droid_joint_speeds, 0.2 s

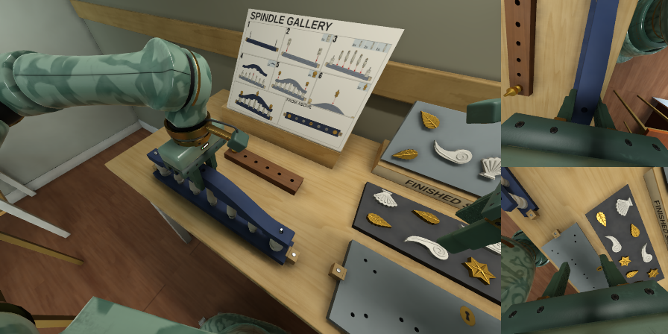R joints 122 64 -82 138 157 -125 71, 350 -244 208, 1 0 -100, 75 -66 1, 56. L joints 109 46 -86 129 136 -115 11, 401 161 137, 0 0 -100, -93 36 0, 30. Torso joints 222. Base. Head 13 50. Camera 194 17 451, 63 14 -76, 22 -98 0

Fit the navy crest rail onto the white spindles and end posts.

[0.00, 0.00, 0.00, 0.00, 0.00, 0.00, 0.00, 0.49, -0.01, 0.00, 0.00, 0.00, -0.01, 0.00, 0.00, 1.00, 0.000, 0.000, 0.000, 0.00, 0.00, 0.00]
